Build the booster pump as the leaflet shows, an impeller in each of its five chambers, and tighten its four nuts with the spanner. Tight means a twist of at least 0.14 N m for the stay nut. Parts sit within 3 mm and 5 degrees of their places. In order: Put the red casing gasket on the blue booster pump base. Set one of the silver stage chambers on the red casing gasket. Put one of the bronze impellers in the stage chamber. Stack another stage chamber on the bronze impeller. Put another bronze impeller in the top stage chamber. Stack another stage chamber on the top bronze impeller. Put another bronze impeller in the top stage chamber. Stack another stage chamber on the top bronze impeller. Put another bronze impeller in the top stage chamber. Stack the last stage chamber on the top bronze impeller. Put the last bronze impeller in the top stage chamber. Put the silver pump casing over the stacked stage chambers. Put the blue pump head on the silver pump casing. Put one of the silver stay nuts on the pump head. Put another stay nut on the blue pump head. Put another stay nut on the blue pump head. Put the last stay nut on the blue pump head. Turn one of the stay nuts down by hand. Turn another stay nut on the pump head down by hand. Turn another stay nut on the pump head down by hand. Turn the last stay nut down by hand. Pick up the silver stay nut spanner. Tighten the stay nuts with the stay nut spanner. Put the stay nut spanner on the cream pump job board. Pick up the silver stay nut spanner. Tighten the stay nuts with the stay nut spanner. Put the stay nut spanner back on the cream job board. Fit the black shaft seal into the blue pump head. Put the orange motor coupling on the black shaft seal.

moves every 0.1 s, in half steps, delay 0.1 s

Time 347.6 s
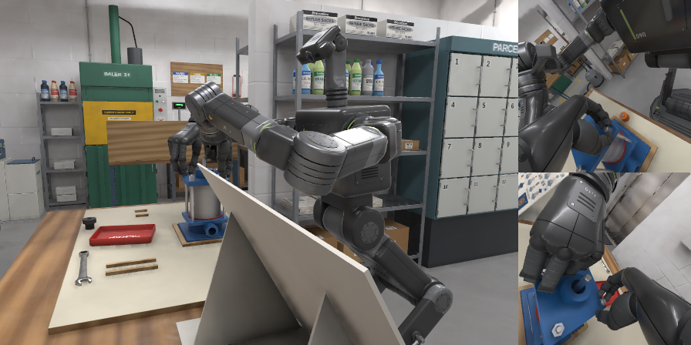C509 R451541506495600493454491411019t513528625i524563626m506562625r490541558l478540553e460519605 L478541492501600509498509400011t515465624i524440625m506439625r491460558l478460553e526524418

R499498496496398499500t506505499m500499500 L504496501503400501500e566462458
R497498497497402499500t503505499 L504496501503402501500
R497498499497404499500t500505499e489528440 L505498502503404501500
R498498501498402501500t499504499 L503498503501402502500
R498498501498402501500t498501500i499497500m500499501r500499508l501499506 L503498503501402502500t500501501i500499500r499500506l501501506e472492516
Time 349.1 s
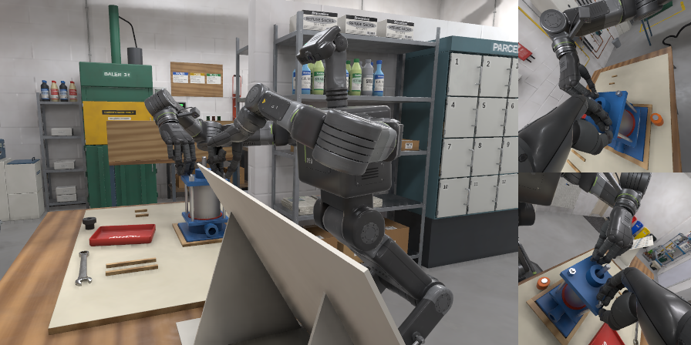C509 R450541505505600492551490415006t506532623i524555625m506551624r490540564l479539558e458523593 L478541492492600504583509446006t515463623i524440625m506443624r490460560l479461554e537513409

R512496504500600500500t510511498i499494498m500498499r500500497 L502498499502600499500r500499497l500499498
R514494504500602500500i499493498m500498500r500500497l500500498 L500496500502600499500
R513498502498602501500m500497499r500500497l500500498 L500498500502602499500
R513498500498602501500m500496499l500500498e499492496 L500498500501602502500i499507498r499499499l500499499
R514498497500604500500r500501497l500501498e490494465 L502498499501606502500
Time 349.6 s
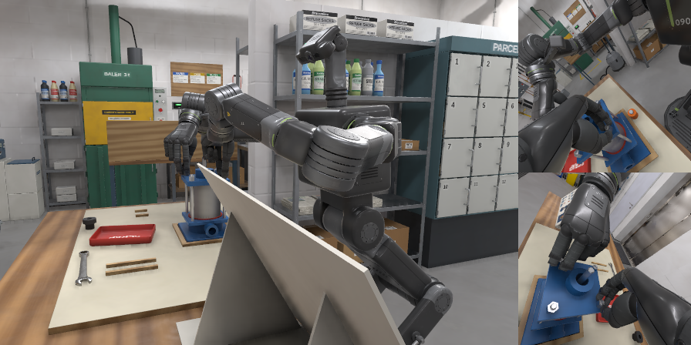C509 R450541505497600491471490405000t507538622i524553625m506550624r490540560l479540554e460518608 L478541492499599510515510402006t515462623i524441625m506443624r490459557l479460552e533520412

R513498495500612500500i498494498m500496498l500501498 L502498499500612500500
R514496493498598501500t504503500i499497499m500498499r500500499l500500499 L502498499500596500500t501496499i499503499m500502499
R513496493499556503500t501500500i500499500m500500499r500499501l500499501 L504498499500556500500t501500500i500499500m500501500
Rt500499500i500501500m500501500 Lt500501500i500498500m500499500r501500500
Rt501498500i500501500m500501500 L506498498498498501500t500501500i500498500m500498500
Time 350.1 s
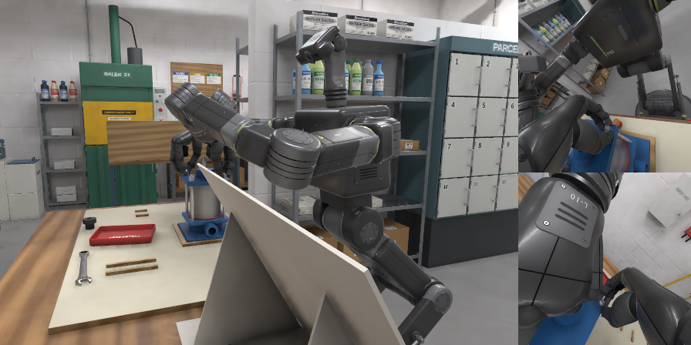C509 R450541506491599494417490446000t506538622i525555626m506552624r491540558l479540553e458515597 L477541492506599509448511415007t514464624i524441625m506443625r490458556l478459551e517522426

R511498494500478500500t501497500i500502499m500501499r500500501 L506498498498476501500t500501500i500498500m500498500e519494481
R509498495500436500500t501497500i500502499m500502499 L505498496498436501500
R507498495500402500500t501495500i500504499m500503499e513520567 L507498495501402502500m500499500
R505498496498392501500t500495500m500503499e513518555 L508498497501392502500
R504496499497396499500 L506498498501394502500
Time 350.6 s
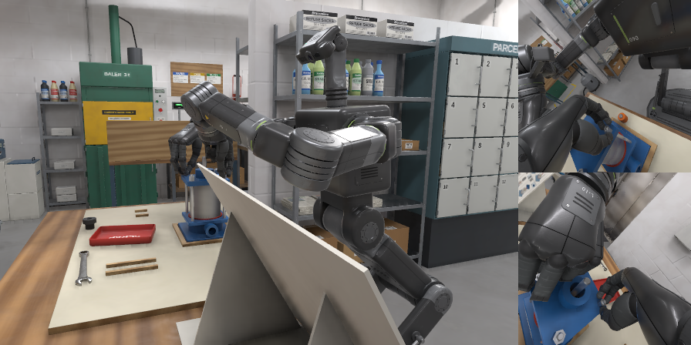C509 R451541505495600493448491415009t508534622i525559625m506557624r491540559l478539553e459517604 L478541492501600510490510401011t514465624i524438625m506440625r491458556l478459551e524522419

R498496501497400499500t500497501i500500501 L504498501501398502500e574462450
R496498501497402499500t500499501m500498500 L503498501503400501500
R496498501498402501500t508500502i499502500m501503501r499501507l500500506e490534448 L503498503503402501500m500502499
R498498501498402501500t508501502m500504502r499502505 L503496503501402502500m500502499
R500498500498402501500i499502500m500504501r500501504 L503496503501404502500i500501500e493472505
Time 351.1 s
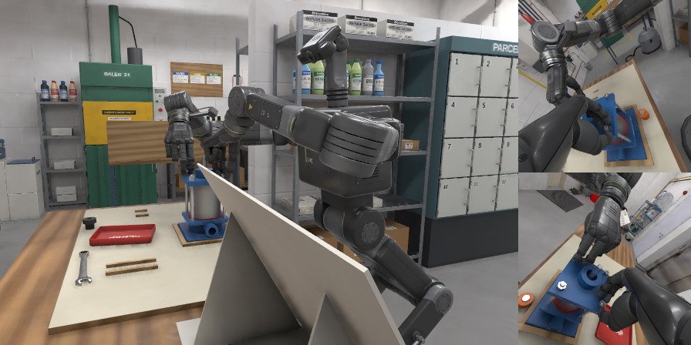C509 R451541505503600491528490404015t511530624i524560625m506559624r490540563l478539556e459523603 L478541492494600507567509427011t514465624i524438625m506440625r491458556l478459551e540514408

R499498498498398501500t502500500i500496500m500496500r500500502 L504498505501400502500t501497501i500504500m500503501r499502510l501502508e454508525
R499498498500390500500i500496500m500495500 L502498506501390502500t501499501i500505500e416514551
R499498496500396500500i500495500e503462382 L500496506501394502500t502501500i499500500m500504501
R501498497501432502500i500495500m500495500 L500496506499432503500t503495498i499501499m500500499r500499502l500500502
R503498501501486502500i500495500m500495500e500478489 L503498503498486501500t503490497i499503499m500501498r500499498l500500499
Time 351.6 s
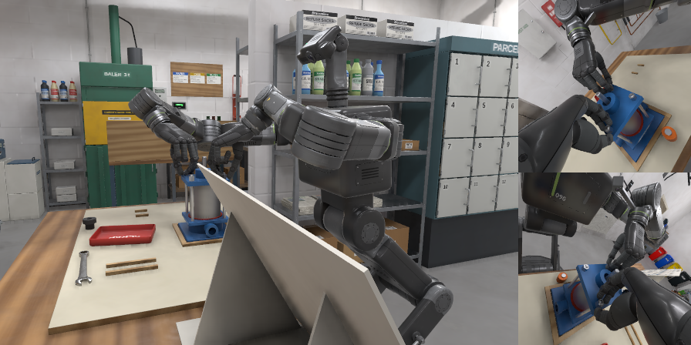C509 R450541505511599495590488458013t515529624i524557625m506556625r490540566l478539559e458521578 L478541492490599500599510501011t513468625i524440626m506443626r490460566l479461559e528512415

R504498505503548503500i499500500m500495500 L504500501497548499500t502487497i499506499m500502498r500500497l500500497
R502498506503590501500t500503499i499498499m500500499 L504498499500590500500t501488497i499506499m500503499r500500497
R504498505500606500500t502508498i499496498m500500498r500500498l501500499 L501498497500606500500i499506498m500504499r500500497l501499497
R506498504498606501500t505512497i499494498m500498498r500500497l501500497 L499498498501606502500i499507497r500500497
R508498504498604501500t504513497i499494498r500500497 L499498498503602501500i499508497m500505498r500500497l501499498
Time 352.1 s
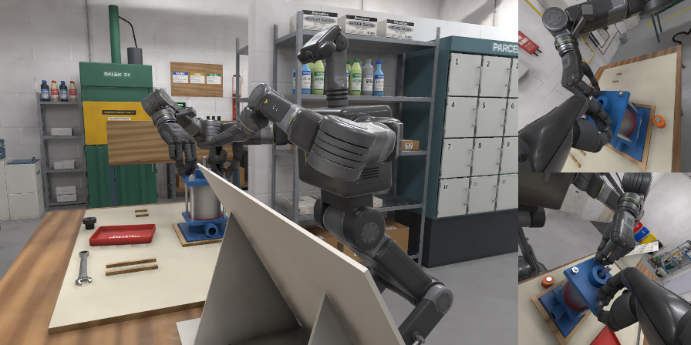C509 R450541505506600492558490419010t512529624i524555625m506553624r490540565l479539559e458521591 L478541492492600504587509452005t516462624i524441626m506443625r490460562l479460556e535516410

R507498502498604501500r500500497l501500497 L499498498503602501500r500500497l500500498
R507498502497602499500i499495498m499495498r500500497l501500498 L499498498502602499500e474522516
R509498501497602499500l500500498 L500498500500602500500r500499497l500500498
R511498500500600500500r500500497l500500498e501490502 L500498500501600502500
R512498498500604500500t505509498l500500498e492514471 L502498499501604502500
